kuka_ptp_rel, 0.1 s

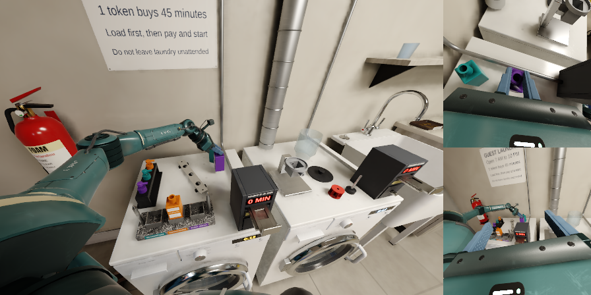R joints 12 56 62 142 -54 74 4, 251 -241 536, 59 80 -7, 81 -59 6, 110. L joints 74 49 -84 61 -63 46 -50, 652 300 160, 47 -51 -72, -73 -68 0, 23. Torso joints 498. Base. Head 25 34. Camera 110 37 592, 75 35 -57, 42 -91 0

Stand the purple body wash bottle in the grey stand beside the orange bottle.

R: PTP_REL {A1 -0.35, A2 -1.01, A3 0.06, A4 0.40, A5 -0.24, A6 0.43, A7 -0.42}
L: PTP_REL {A1 3.64, A2 3.63, A3 -4.91, A4 7.50, A5 -6.27, A6 -3.90, A7 12.28}
L: GRIP(12.3)
SET_torso({t1 4.0})
